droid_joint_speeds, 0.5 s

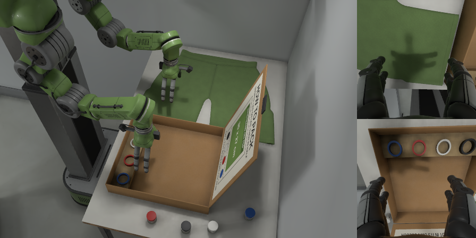R joints 13 -39 72 85 106 164 3, 374 -264 154, 0 0 -100, 0 100 0, 126, tips 18 -74 147, 18 74 147, -18 74 147, -18 -74 147. L joints -18 -36 66 83 120 147 -131, 374 101 113, 0 0 -100, 0 -100 0, 126, tips 18 74 147, 18 -74 147, -18 -74 147, -18 74 147. Torso joints 741. Base. Camera 636 -864 1220, -14 58 -80, 97 23 0

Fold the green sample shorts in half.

[0.01, -0.01, 0.00, 0.01, 0.00, 0.00, -0.01, 0.00, 0.000, 0.000, 0.000, 0.000, 0.000, 0.000, 0.000, 0.000, 0.000, 0.000, 0.000, 0.000, -0.01, -0.01, 0.00, 0.01, 0.00, 0.00, 0.01, 0.00, 0.000, 0.000, 0.000, 0.000, 0.000, 0.000, 0.000, 0.000, 0.000, 0.000, 0.000, 0.000, 0.000, 0.229, 0.180, 0.004]
